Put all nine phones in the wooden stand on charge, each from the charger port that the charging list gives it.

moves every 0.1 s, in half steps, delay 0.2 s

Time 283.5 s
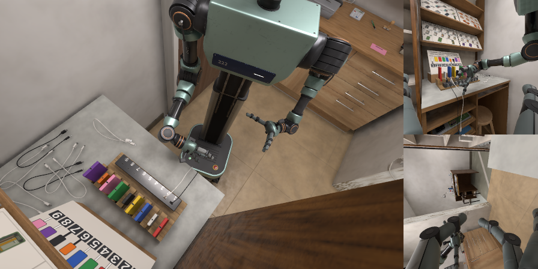C564 R536716320589532467471595515061t500484646i512603628m488521647e508679413 L589701352406480473471505596126t500596632i512397628m488397628e659649413

hold
hold
hold
R497500500
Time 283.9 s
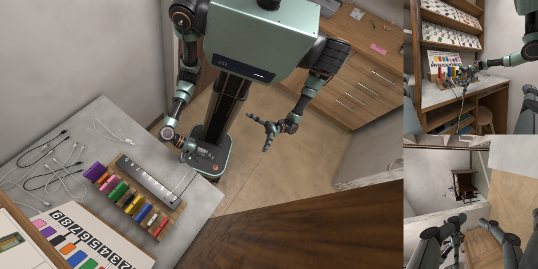C564 R536716320589532468471595515061t500484646i512603628m488521647e508679413 L589701352406480473471505596126t500596632i512397628m488397628e659649413

hold
hold
hold
hold
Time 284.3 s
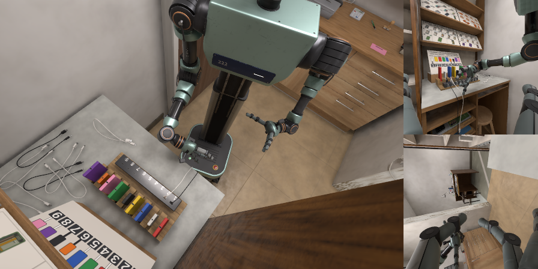C564 R536717320589532468471595515061t500484646i512603628m488521647e508679412 L589701352406480473471505596126t500596632i512397628m488397628e659649413

hold
hold
hold
hold
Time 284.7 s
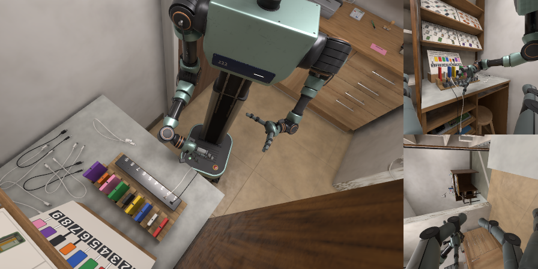C564 R536717320589532468471595515061t500484646i512603628m488521647e508679412 L589701352406480473471505596126t500596632i512397628m488397628e659649413

hold
hold
hold
hold
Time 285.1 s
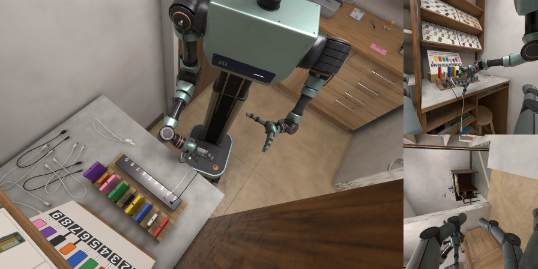C564 R536717320589532468471595515061t500484646i512603628m488521647e508679412 L589701352406480473471505596126t500596632i512397628m488397628e659649413

hold
hold
hold
hold
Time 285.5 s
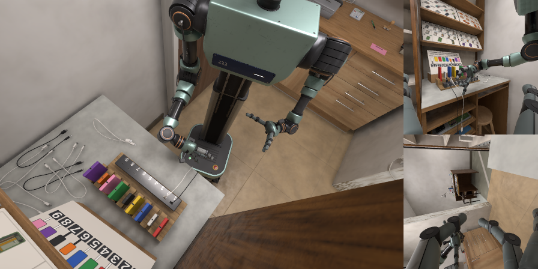C564 R536717320589532468471595515061t500484646i512603628m488521647e508679412 L589701352406480473471505596126t500596632i512397628m488397628e659649413

hold
hold
hold
hold
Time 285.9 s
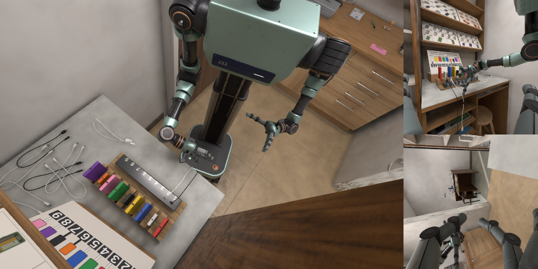C564 R536717320589532468471595515061t500484646i512603628m488521647e508679412 L589701352406480473471505596126t500596632i512397628m488397628e659649413

hold
hold
R491476508503502500500
R479450509504502502500
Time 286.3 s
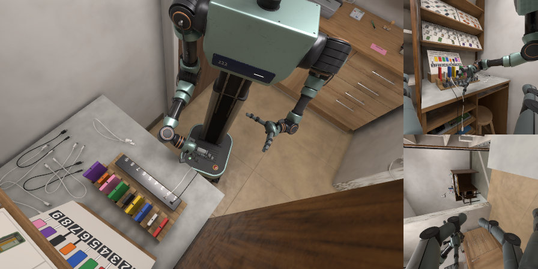C564 R536717320589532468471595515061t500484646i512603628m488521647e508679412 L589701352406480473471505596126t500596632i512397628m488397628e659649413

R465434495509506508500
R448424475514510514500
R436430457511514522500
R428438445503516529500
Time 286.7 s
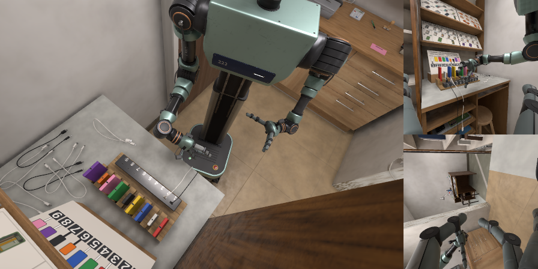C564 R530706320586538466468592521061t500484646i512603628m488521647e506679415 L589701352406480473471505596126t500596632i512397628m488397628e659649413

R427446441493516532500
R426448439484514534500
R427448444477514535500
R427448449474512537500
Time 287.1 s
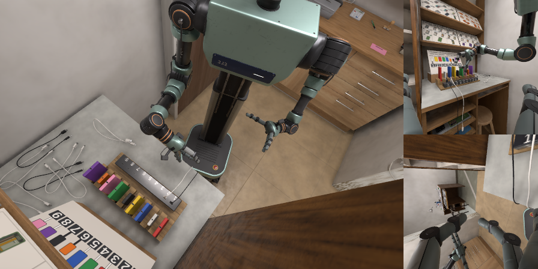C564 R514693308571555457451583526061t500484646i512603628m488521647e497679408 L589701352406480473471505596126t500596632i512397628m488397628e659649413

R425444450472512539500
R429442452471510537500
R429438455471510537500
R430436457472510539500
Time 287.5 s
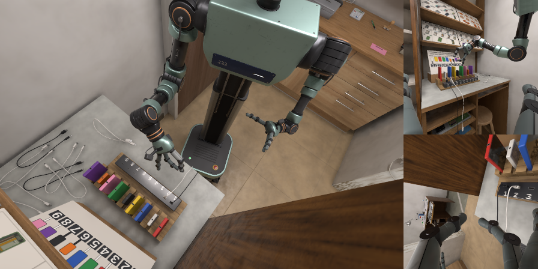C564 R497682296550562440431571516061t500484646i512603628m488521647e488678401 L589701352406480473471505596126t500596632i512397628m488397628e659649413

R431434458472510539500
R431430461471512537500
R431428464473512536500
R431428467475514536500
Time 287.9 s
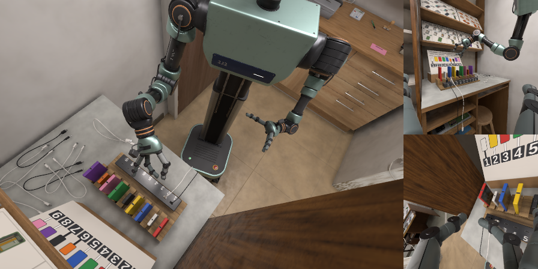C564 R481668286528559424414551509061t500484646i512603628m488521647e481676396 L589701352406480473471505596126t500596632i512397628m488397628e659649413

R430426469475516536500
R433428470477516532500
R433430470479518528500
R434438471481520524500
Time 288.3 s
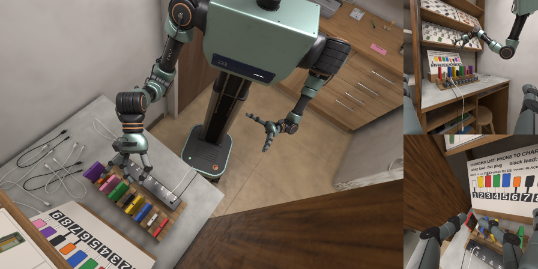C564 R465652278505548413405528510061t500484646i512603628m488521647e475673391 L589701352406480473471505596126t500596632i512397628m488397628e659649413

R444452476486518517500
R460468484491514510500
R480482491494510505500
hold
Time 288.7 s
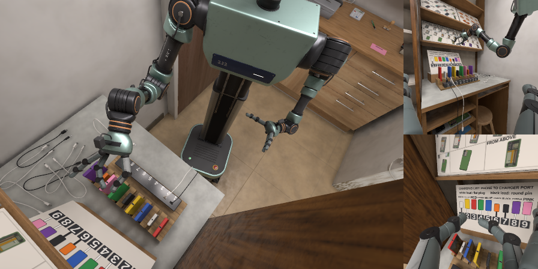C564 R453640272488538408403515519061t500484646i512603628m488521647e471670385 L589701352406480473471505596126t500596632i512397628m488397628e659649413

hold
hold
hold
hold
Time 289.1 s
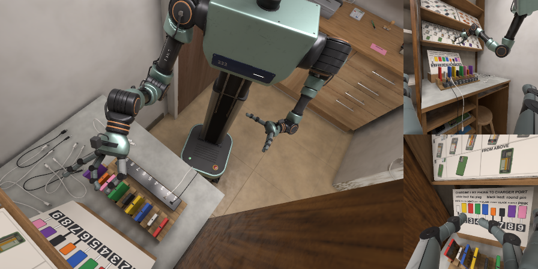C564 R450638271483535408404514523061t500484646i512603628m488521647e472670383 L589701352406480473471505596126t500596632i512397628m488397628e659649413

R500498503
R501498504
hold
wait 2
B501497505
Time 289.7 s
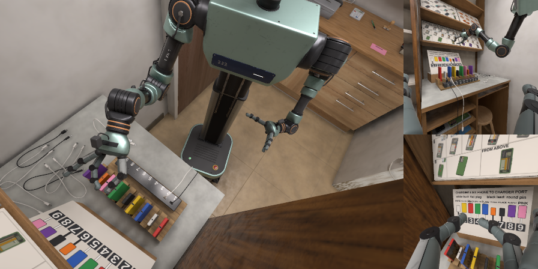C564 R450638271483535408404514523061t500484646i512603628m488521647e472670383 L589701352406480473471505596126t500596632i512397628m488397628e659649413

B504490519
B508481537
B510476548
B510475549
B508480538
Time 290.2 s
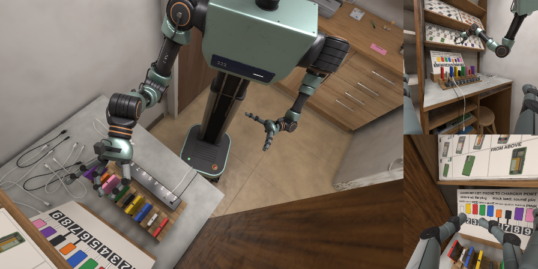C564 R454638267487535407403513519061t500484646i512603628m488521647e468670378 L589701353407479469467505594126t500596632i512397628m488397628e654649418

B504490520
hold
hold
hold
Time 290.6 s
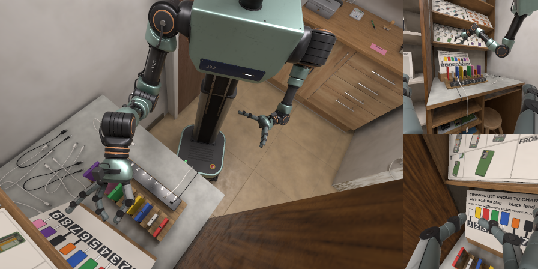C564 R459639252499535406401514506061t500484646i512603628m488521647e463670367 L582701356412480457455505589126t500596632i512397628m488397628e642649427

hold
hold
hold
hold
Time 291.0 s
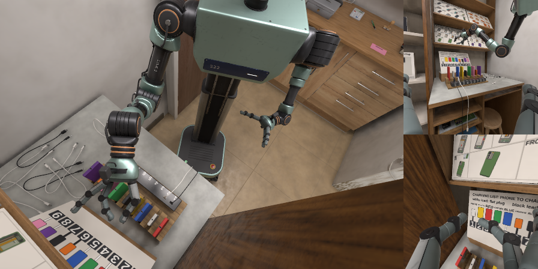C564 R463638253499535406401513506061t500484646i512603628m488521647e464670367 L585701356412480457455505589126t500596632i512397628m488397628e643649427

hold
hold
hold
R500502503 L500504503
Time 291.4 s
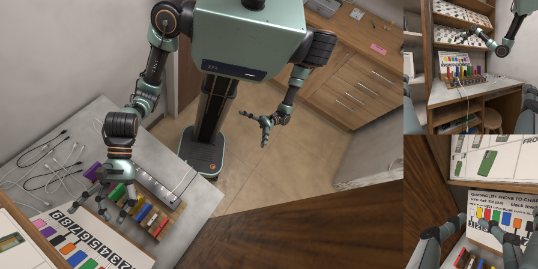C564 R461638253499535406401514506061t500484646i512603628m488521647e463670367 L584701356412480457455505589126t500596632i512397628m488397628e643649427

R498514501e500514500 L498514501e500514500
R498528501e499530498 L498526501e501528502
R500538503e499540498 L500536500e501540502
R501544502e500544503 L501546502e497546500
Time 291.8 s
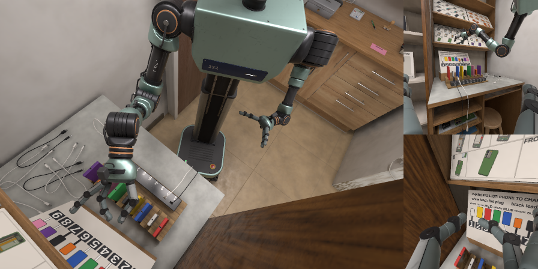C564 R462640253499535406401514506061t500484646i512603628m488521647e464671367 L584703356412480457455505589126t500596632i512397628m488397628e643650427

R501550502e502544506 L501552502e495550497
R500546503e501544504 L500546503e496546498
R500540503e498540501 L498540501e500542500
R498536501e499540498 L498538501e500540500
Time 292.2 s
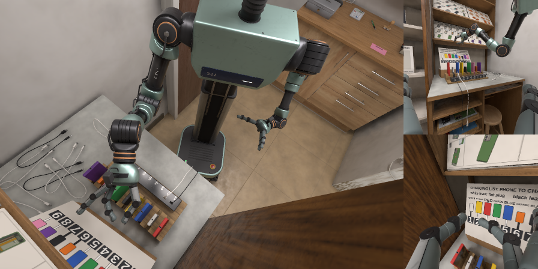C564 R462648253499535406401514506061t500484646i512603628m488521647e464681368 L584712356412480457455505589126t500596632i512397628m488397628e642660427

R498540501e500542500 L500540500e500542500
R500538503e500540500 L501538502e501540502
R500538503e500540500 L501540502e500540500
R501536502e500540497 L500538503e500540500
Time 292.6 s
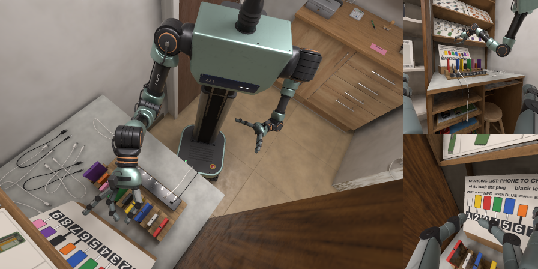C564 R461659253499535406401514506061t500484646i512603628m488521647e464690368 L584722356412480457455505589126t500596632i512397628m488397628e642669427

R501538502e500542497 L498538501e501540502
R500542503e500542500 L500542500e500542500
R500538503e500540500 L501540502e500540500
R498534501e499538498 L500536503e501538502
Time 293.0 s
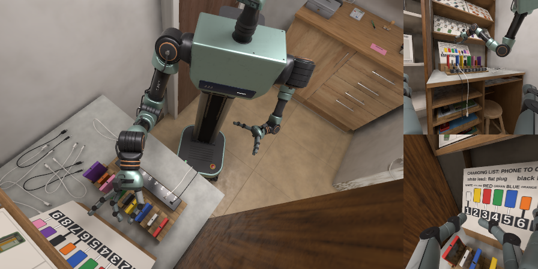C564 R462667253499535406401514506061t500484646i512603628m488521647e464699368 L584730356412480457455505589126t500596632i512397628m488397628e642678427

R500526500e498536491 L500526503e507532505
R500516503e499526493 L500516500e508520504
hold
L500500503
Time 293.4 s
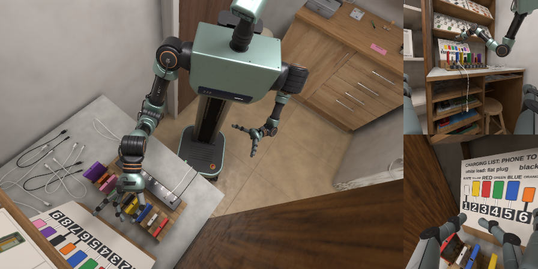C564 R461675253499535406401514506061t500484646i512603628m488521647e463707367 L584738356412480457455505589126t500596632i512397628m488397628e642686427

hold
hold
hold
R482510507507506502500
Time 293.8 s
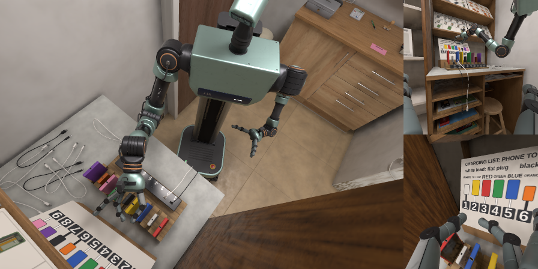C564 R461676253499535406401514506061t500484646i512603628m488521647e463709367 L584739356412480457455505589126t500596632i512397628m488397628e643687427

R460522515514514504500
R437530521519520507500
R421540527526526507500
R414542528528530505500
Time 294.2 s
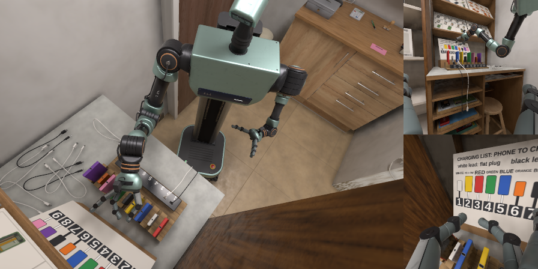C564 R457679254494540408401512512061t500484646i512603628m488521647e461708368 L584740356412480457455505589126t500596632i512397628m488397628e643687427

R408544527528532503500
R409544529528532500500
R411542530527532498500
R409540531526532497500
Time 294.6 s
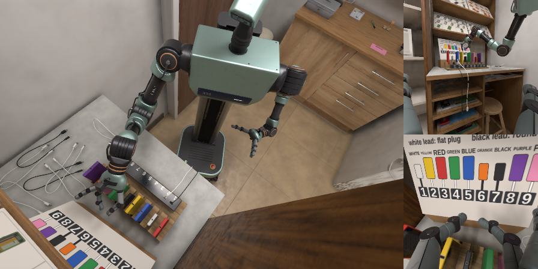C564 R436690261472559424407503536061t500484646i512603628m488521647e453705369 L584740356412480457455505589126t500596632i512397628m488397628e643687427

R410538533523532496500
R410538536522534495500
R410538539519536495500
R409534544519536495500
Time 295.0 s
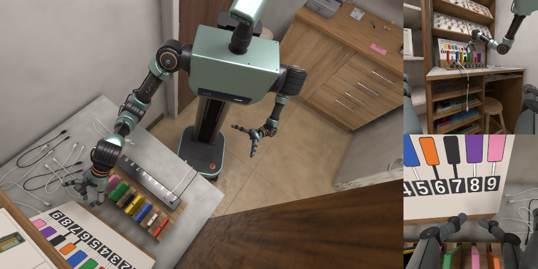C564 R416699268458572445418497558061t500484646i512603628m488521647e444699368 L584740356412480457455505589126t500596632i512397628m488397628e643687427

R412534547517536496500
R413534549516538497500
R414534550513538500500
R414534553511538504500
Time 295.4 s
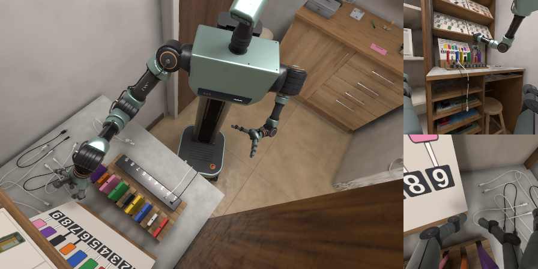C564 R398707277450579465434492575061t500484646i512603628m488521647e437694369 L584740356412480457455505589126t500596632i512397628m488397628e643687427

R421536555511536507500
R422536557508534509500
R422538560507532512500
R423542561507530518500
